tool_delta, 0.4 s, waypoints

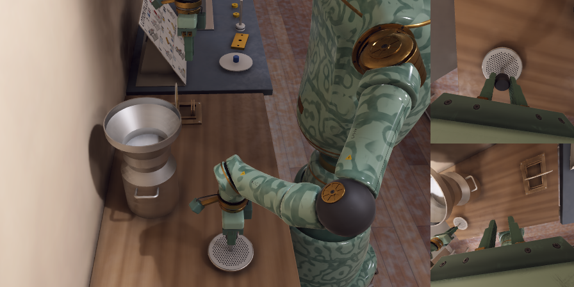R -68 642 1053, -1 99 -11, 5 11 99, 26. L 43 896 637, 0 100 0, -1 0 100, 29. Base. Camera 987, 0 68 73, 100 0 0

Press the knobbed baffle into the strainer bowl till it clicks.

R500500500 L519516339500500500471 B500500500
